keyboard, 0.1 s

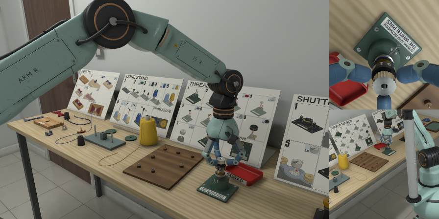R 163 369 666, -1 100 -1, -89 0 45, 33, tips 0 -25 132, 21 12 132, -22 12 132. Camera 459, -1 28 96, 100 2 0

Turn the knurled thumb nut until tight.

> q12 x3 thumb 0 3 0 index -2 -2 0 middle 3 -2 0
